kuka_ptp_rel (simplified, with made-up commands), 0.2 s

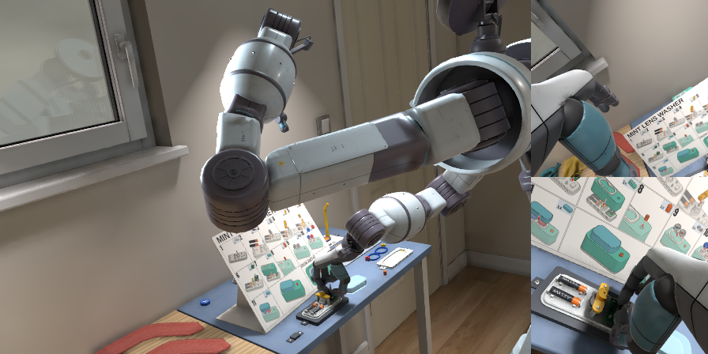R joints 54 19 -83 114 3 -96 89, 490 133 28, 4 4 -100, 100 -7 3, 1, tips 23 42 133, 28 70 134, 9 56 79. L joints 86 60 -34 131 74 -109 55, 535 272 560, 0 0 -100, -100 0 0, 119, tips 22 14 152, 30 -130 154, 6 -130 154. Torso joints 533. Base. Camera -348 1169 740, 69 -69 -24, -72 -68 -14

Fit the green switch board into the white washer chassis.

R: PTP_REL {A1 -0.05, A2 0.01, A3 -0.01, A4 0.00, A5 -0.02, A6 0.01, A7 0.01}
R: GRIP(3.0)
R: SET_thumb({thumb_x -0.2, thumb_y -0.9, thumb_z 0.5})
R: SET_index({index_x -0.1, index_y 2.0, index_z 0.2})
